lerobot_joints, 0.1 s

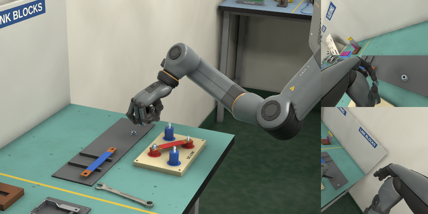R joints 74 71 -28 109 -102 102 -132, 494 -155 453, 0 0 -100, 100 0 0, 96, tips 17 -13 122, 29 106 124, 6 107 125, -18 107 121. L joints 32 22 -46 94 1 -95 83, 605 105 70, 2 0 -100, -84 -55 -1, 3, tips 17 -32 107, 25 -58 109, 6 -45 64, -13 -42 57. Torso joints 723. Camera 445 1500 719, 8 -92 -39, -100 -9 2
{"right_j1.pos": 73.8, "right_j2.pos": 71.4, "right_j3.pos": -28.1, "right_j4.pos": 109.1, "right_j5.pos": -102.5, "right_j6.pos": 102.3, "right_j7.pos": -132.1, "right_grip.pos": 100, "right_thumb_x.pos": 16.8, "right_thumb_y.pos": -12.7, "right_thumb_z.pos": 121.9, "right_index_x.pos": 29.1, "right_index_y.pos": 105.9, "right_index_z.pos": 123.5, "right_middle_x.pos": 5.6, "right_middle_y.pos": 107.0, "right_middle_z.pos": 124.6, "right_ring_x.pos": -18.0, "right_ring_y.pos": 106.8, "right_ring_z.pos": 121.1, "left_j1.pos": 32.4, "left_j2.pos": 21.6, "left_j3.pos": -45.8, "left_j4.pos": 93.6, "left_j5.pos": 0.6, "left_j6.pos": -94.8, "left_j7.pos": 82.6, "left_grip.pos": 4, "left_thumb_x.pos": 17.1, "left_thumb_y.pos": -31.6, "left_thumb_z.pos": 107.4, "left_index_x.pos": 25.0, "left_index_y.pos": -58.2, "left_index_z.pos": 108.9, "left_middle_x.pos": 5.6, "left_middle_y.pos": -44.8, "left_middle_z.pos": 63.8, "left_ring_x.pos": -13.5, "left_ring_y.pos": -42.2, "left_ring_z.pos": 56.7, "t1.pos": 723.5}

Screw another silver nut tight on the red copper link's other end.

{"right_j1.pos": 73.9, "right_j2.pos": 71.4, "right_j3.pos": -28.1, "right_j4.pos": 109.1, "right_j5.pos": -102.5, "right_j6.pos": 102.3, "right_j7.pos": -132.1, "right_grip.pos": 100, "right_thumb_x.pos": 16.8, "right_thumb_y.pos": -12.7, "right_thumb_z.pos": 121.9, "right_index_x.pos": 29.1, "right_index_y.pos": 105.9, "right_index_z.pos": 123.5, "right_middle_x.pos": 5.6, "right_middle_y.pos": 107.0, "right_middle_z.pos": 124.6, "right_ring_x.pos": -18.0, "right_ring_y.pos": 106.8, "right_ring_z.pos": 121.1, "left_j1.pos": 26.1, "left_j2.pos": 24.2, "left_j3.pos": -46.5, "left_j4.pos": 103.8, "left_j5.pos": -1.6, "left_j6.pos": -99.6, "left_j7.pos": 84.2, "left_grip.pos": 0, "left_thumb_x.pos": 18.3, "left_thumb_y.pos": -39.4, "left_thumb_z.pos": 104.3, "left_index_x.pos": 25.0, "left_index_y.pos": -51.2, "left_index_z.pos": 105.0, "left_middle_x.pos": 5.6, "left_middle_y.pos": -45.0, "left_middle_z.pos": 63.4, "left_ring_x.pos": -13.3, "left_ring_y.pos": -41.6, "left_ring_z.pos": 57.0, "t1.pos": 723.4}
